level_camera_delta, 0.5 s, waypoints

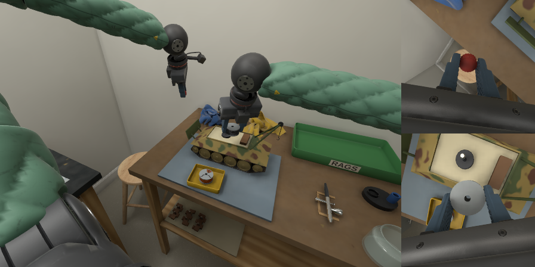R 105 303 484, -5 94 35, 99 0 13, 47. L -72 255 691, 5 94 34, -4 34 -94, 25. Camera 476, 0 56 83, 100 0 0

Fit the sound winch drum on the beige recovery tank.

R498502525501500500490 L500500500500500500475
